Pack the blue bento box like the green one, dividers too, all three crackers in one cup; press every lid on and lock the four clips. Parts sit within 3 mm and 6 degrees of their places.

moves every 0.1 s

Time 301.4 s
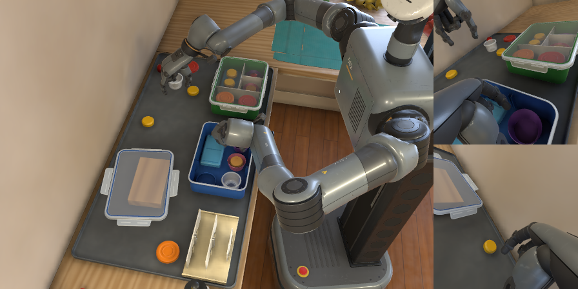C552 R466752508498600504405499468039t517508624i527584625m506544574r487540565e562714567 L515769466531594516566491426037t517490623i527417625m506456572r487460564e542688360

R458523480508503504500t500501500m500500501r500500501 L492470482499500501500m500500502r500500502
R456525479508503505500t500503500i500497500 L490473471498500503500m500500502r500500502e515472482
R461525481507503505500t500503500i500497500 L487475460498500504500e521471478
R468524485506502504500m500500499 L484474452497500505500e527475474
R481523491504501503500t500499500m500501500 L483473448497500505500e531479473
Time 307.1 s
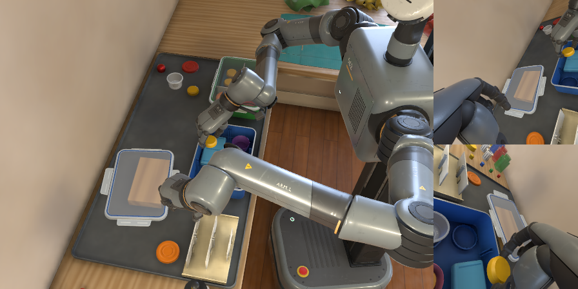C552 R496758458486598515418497442023t517519623i526573625m506544567r487541559e552730549 L483718376500600500570500428037t517490623i527418625m506456574r487460567e583665332

R502511498
hold
R500500500
hold
R500502501
R500508503
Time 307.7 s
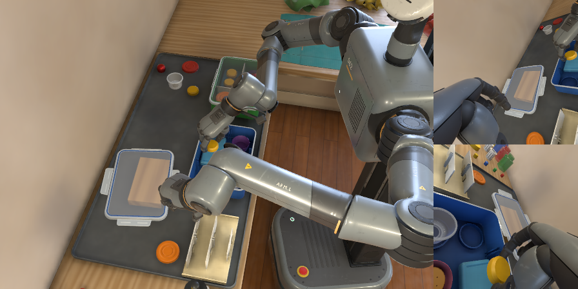C552 R497762458486598515419497442023t517519623i526573625m506544567r487541559e553731549 L483718376500600500570500428037t517490623i527418625m506456574r487460567e583665332

R500515504500500501500e506501505
R500520503
R500522501
R500519500
R500513500t501504500i500496500
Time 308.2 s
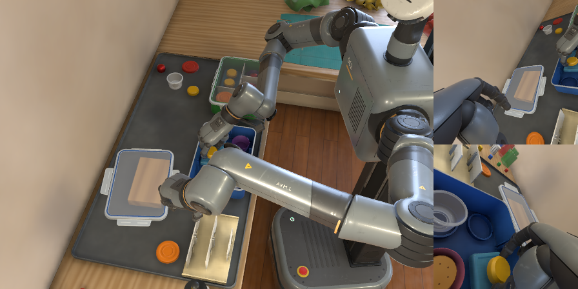C552 R497772459485598515419497442023t517519623i526573625m506544567r487541559e556733550 L483718376500600500570500428037t517490623i527418625m506456574r487460567e583665332

R500506500t500501500i500499500
Rt500499500i500501500
Rt500499500
Rt500498500i500502500
Rt500497500i500503500
hold
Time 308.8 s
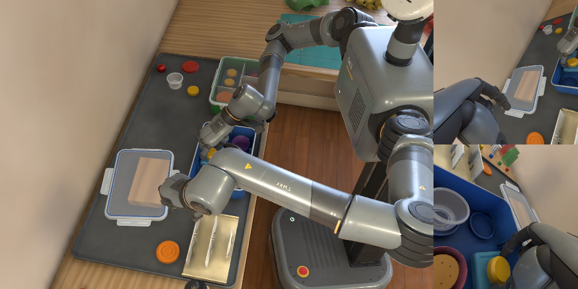C552 R497773459485598515419497442028t517516623i526576625m506544567r487541559e556734550 L483718376500600500570500428037t517490623i527418625m506456574r487460567e583665332

Rt500499500i500502500m500500503r500499503
Rm500500505r500499505
Rm500500506r500499505
Rr500500504
Rm500500503
hold
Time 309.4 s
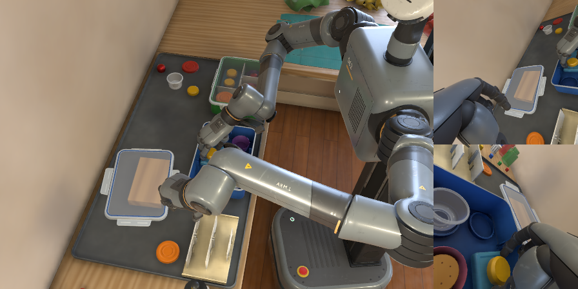C552 R497773459485598515419497442029t517515623i526577625m506544574r487540566e556734550 L483718376500600500570500428037t517490623i527418625m506456574r487460567e583665332

R500499500r500500501
R501492500
R501483500
R500475500
R500470502
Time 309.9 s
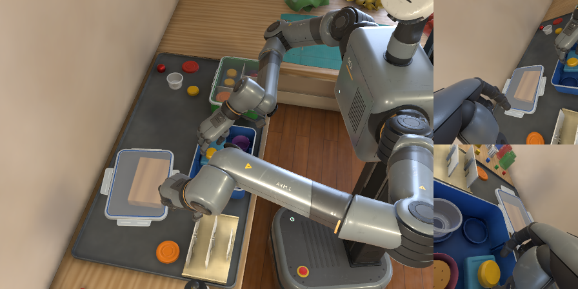C552 R497765459485598515419497442029t517515623i526577625m506544575r487540567e555732550 L483718376500600500570500428037t517490623i527418625m506456574r487460567e583665332

R497473512
R495480524500501500500t500499500i500501500
R491489539e515480528
R489496550500501500500i500501500e524476535
R488500556500502500500t500499500i500501500e529473535
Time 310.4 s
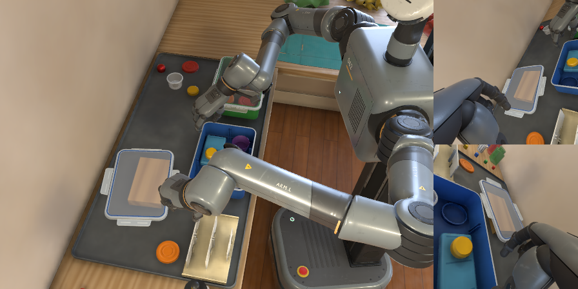C552 R493757477485598515418496443030t517515623i526578625m506544575r487540567e560723562 L483718376500600500570500428037t517490623i527418625m506456574r487460567e583665332

R487500557t500499500i500501500e531471531
R487500558500502500500
R487500558500502500500t500499500i500501500
R487500559500502499500
R486501559500502500500t500498500i500501500
